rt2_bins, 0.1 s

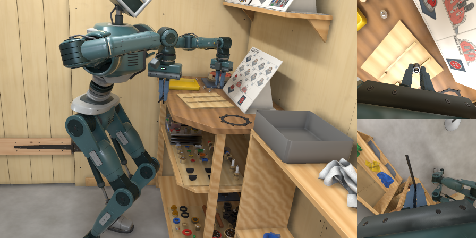R 382 -356 1027, 0 0 -100, -99 -13 0, 4. L 466 297 939, 0 0 -100, 93 -36 0, 18. Base. Camera 758 -1472 1388, -25 90 -35, 95 30 7

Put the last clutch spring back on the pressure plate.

0 128 128 128 128 128 128 254 124 148 130 128 128 128 255 128 128 128
